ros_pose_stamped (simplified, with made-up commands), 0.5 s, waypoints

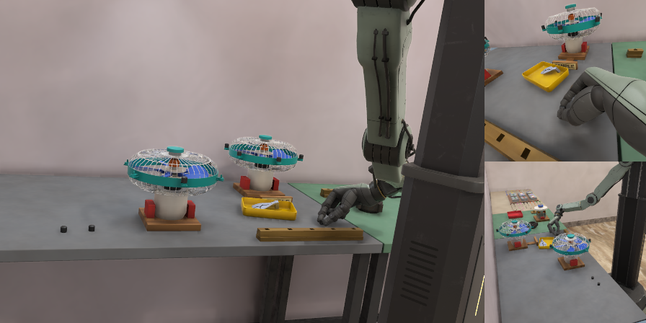R 375 -447 23, 26 64 -73, 91 -42 -4, 0, tips 19 41 149, 22 68 150, 8 52 85, -13 48 75. Base. Camera -369 885 466, 62 -76 -20, -75 -65 12
pose: {position: {x: 0.3746, y: -0.4472, z: 0.0230}, orientation: {x: -0.787, y: -0.494, z: -0.300, w: 0.216}}
gripper: {position: 0.0001}
thumb: {thumb_x: 0.0191, thumb_y: 0.0410, thumb_z: 0.1487}
index: {index_x: 0.0218, index_y: 0.0684, index_z: 0.1500}
middle: {middle_x: 0.0083, middle_y: 0.0520, middle_z: 0.0846}
ring: {ring_x: -0.0133, ring_y: 0.0485, ring_z: 0.0745}
base: {forward: 0.0000, left: 0.0000, turn_left: 0.000}

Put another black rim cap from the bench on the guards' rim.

pose: {position: {x: 0.3834, y: -0.4301, z: 0.0550}, orientation: {x: -0.811, y: -0.510, z: -0.234, w: 0.166}}
gripper: {position: 0.0000}
thumb: {thumb_x: 0.0212, thumb_y: 0.0480, thumb_z: 0.1467}
index: {index_x: 0.0228, index_y: 0.0623, index_z: 0.1480}
middle: {middle_x: 0.0083, middle_y: 0.0528, middle_z: 0.0803}
ring: {ring_x: -0.0132, ring_y: 0.0495, ring_z: 0.0715}
base: {forward: 0.0002, left: 0.0000, turn_left: 0.000}
